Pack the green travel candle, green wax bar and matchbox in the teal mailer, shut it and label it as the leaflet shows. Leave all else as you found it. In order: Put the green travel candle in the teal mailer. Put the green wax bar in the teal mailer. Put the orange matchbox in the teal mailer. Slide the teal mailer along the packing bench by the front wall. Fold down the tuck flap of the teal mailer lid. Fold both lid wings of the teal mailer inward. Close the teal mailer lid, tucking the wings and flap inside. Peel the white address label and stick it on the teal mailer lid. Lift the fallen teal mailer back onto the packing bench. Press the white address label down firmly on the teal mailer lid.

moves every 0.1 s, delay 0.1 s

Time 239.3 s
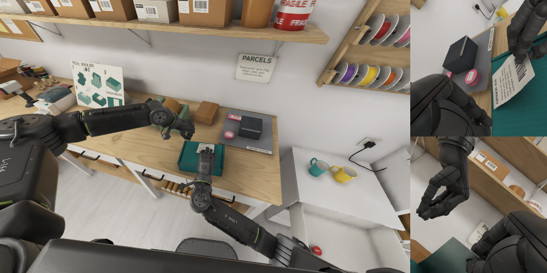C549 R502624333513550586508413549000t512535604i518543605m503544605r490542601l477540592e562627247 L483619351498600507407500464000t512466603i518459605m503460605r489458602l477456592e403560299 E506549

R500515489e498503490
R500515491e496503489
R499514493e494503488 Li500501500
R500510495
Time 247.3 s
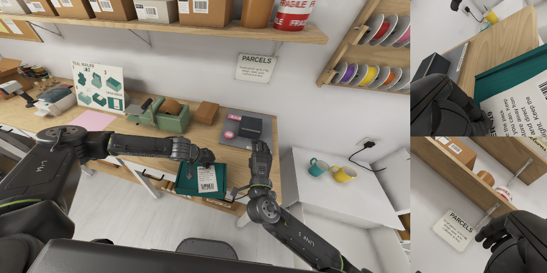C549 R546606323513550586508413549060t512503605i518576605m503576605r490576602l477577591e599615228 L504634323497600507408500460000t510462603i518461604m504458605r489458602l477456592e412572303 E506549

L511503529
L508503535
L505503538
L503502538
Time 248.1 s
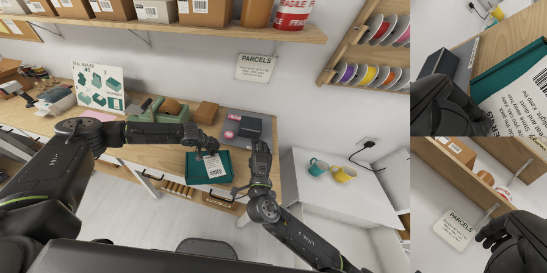C549 R546606324513550586508413549060t512503605i518576605m503576605r490576602l477577591e599615229 L510633339496600505408499460000t511462603i518460605m504458605r489458602l477456592e421569309 E506549

L467502507
L465502498
L472502486
L481503475
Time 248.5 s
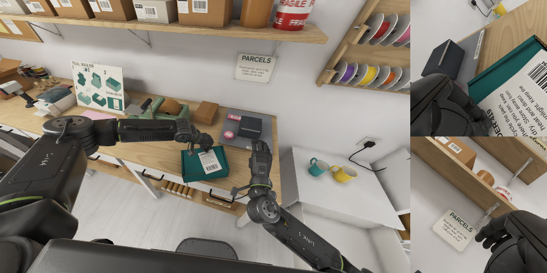C549 R546606323513550586508413549060t512503605i518576605m503576605r490576602l477577591e598615228 L503633344497600506408499460000t511462603i518460605m504458605r489458602l477456592e415567306 E506549

L489503467500500500500
L493503463
L494504461
L494504461
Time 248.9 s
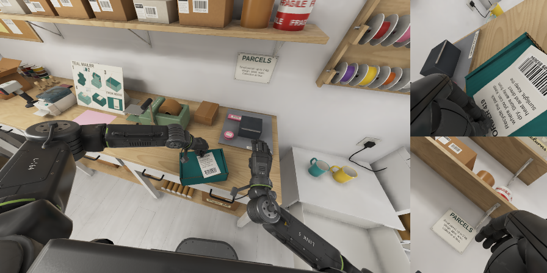C549 R546606323513550586508413549060t512503605i518576605m503576605r490576602l477577591e599615228 L497633336497600507408500460000t510462603i518460605m504457605r489458602l477456592e409568302 E506549

L495504463
L495504467
L497504476
hold
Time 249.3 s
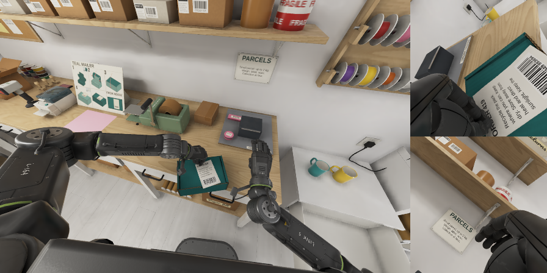C549 R546606323513550586508413549060t512503605i518576605m503576605r490576602l477577591e599615228 L496633325497600507408500460000t510462603i518460605m504457605r489458602l477456592e405570299 E506549

hold
hold
hold
L498490497e497490501
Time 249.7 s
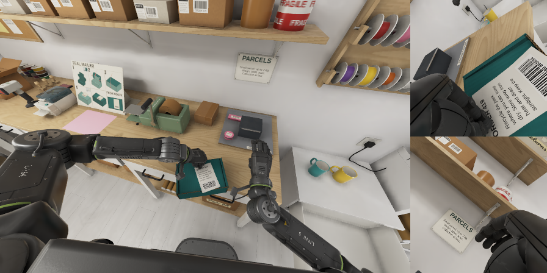C549 R546606323513550586508413549060t512503605i518576605m503576605r490576602l477577591e599615228 L496633323497600507408500460000t510462603i518460605m504458605r489458602l477456592e404570298 E506549

L494474498r500499500
L480460504t503499499i500495501m499495500r499491501l498492502
L465454510t502519502i501478502m499479502r499479502l498482502
L451456514t503529502i501470501m500469501r499471500l500474500
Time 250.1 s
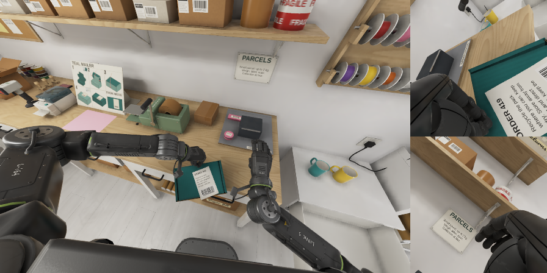C549 R546606323513550586508413549060t512503605i518576605m503576605r490576602l477577591e599615228 L494627322497600506408500460000t510462603i518459605m504457605r489456603l477455593e402566297 E506549

L443459516t501532501i500473500m500477500r501478499l500478498
L439462517i499483498m501488498
L439463518i499491498m500494498r501493499l501491498
L441465518i500495499
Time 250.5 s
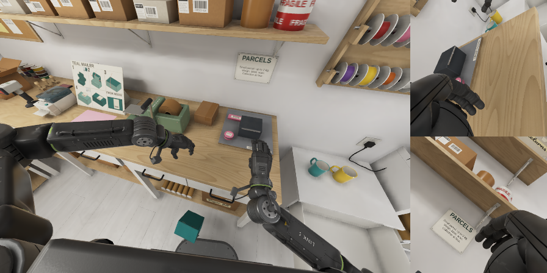C549 R546606323513550586508413549060t512503605i518576605m503576605r490576602l477577591e599615228 L480616327497600506408500460048t513490605i518431607m503429606r489429603l476429593e390557287 E506549

L446468516m500497500
L457475512
L469482508
L483489505
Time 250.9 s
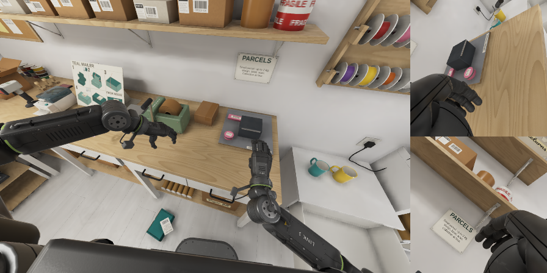C549 R547606323513550586508413549060t512503605i518576605m503576605r490576602l477577591e599615228 L461605333497600506408500460060t512497604i518424605m503425605r489424602l477423591e383553276 E506549

hold
hold
L499499499
hold
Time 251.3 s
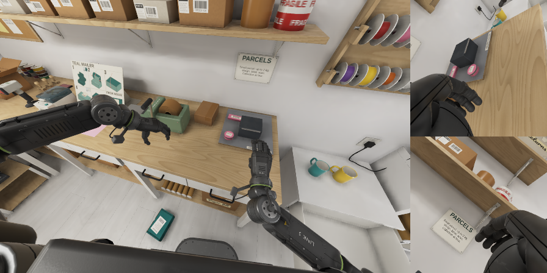C549 R546606323513550586508413549060t512503605i518576605m503576605r490576602l477577591e599615228 L456602334497600506408500460060t512497604i518424605m503424605r489424602l477423591e382553274 E506549

hold
E502500
E515501
E540503
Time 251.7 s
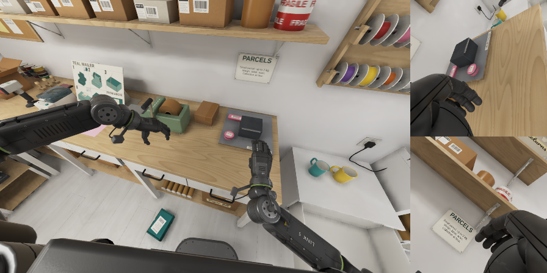C549 R547606323514550586508413549060t512503605i518576605m503576605r490576602l477577591e599615228 L456602334497600506408499460060t512497604i518424605m503424605r489424602l477423591e382553274 E506549

E572505
E604507
E631509
E650511
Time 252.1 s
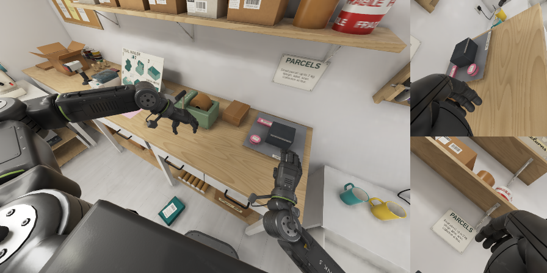C550 R573605306539550578522413545060t512503605i518576605m503576605r490576602l477577591e594615199 L490602344499600507401499489060t512497604i518424605m503424605r489424602l477423591e400552308 E523550

E660511
E659511
E648510
E627509
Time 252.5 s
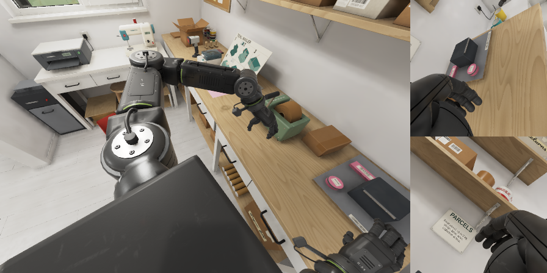C553 R604604247578550538545413521060t512503605i518576605m503576605r490576602l477577591e556614150 L562601328503600506415499553060t512497604i518424605m503424605r489424602l477423591e470551355 E561553

E598507
E563505
hold
hold
